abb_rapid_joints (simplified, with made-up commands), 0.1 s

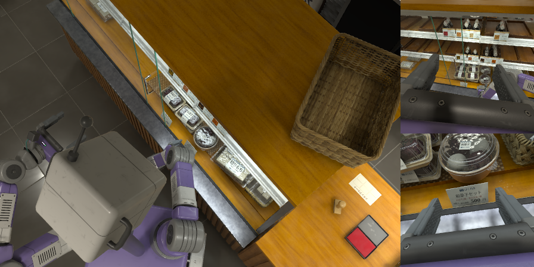R joints -6 103 5 73 57 -69 157, 519 -89 49, 59 -53 -61, -66 -75 0, 94. L joints -17 -50 -14 124 14 46 123, 277 234 780, 82 -50 -29, -56 -81 -20, 94. Torso joints 278. Camera -137 -215 1922, 37 3 -93, 15 -99 3
T_ROB_R: MoveAbsJ [-6.3,103.4,5.3,72.6,57.3,-69.2,157.1], v10, fine, tool0;
T_ROB_R: g_MoveTo 94.0;
T_ROB_L: MoveAbsJ [-16.7,-50.1,-13.7,123.6,13.7,45.5,122.6], v10, fine, tool0;
T_ROB_L: g_MoveTo 94.0;
Set_torso [278.3];

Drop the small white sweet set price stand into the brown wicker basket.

T_ROB_R: MoveAbsJ [-4.2,106.8,4.0,65.2,56.4,-65.6,154.3], v300, fine, tool0;
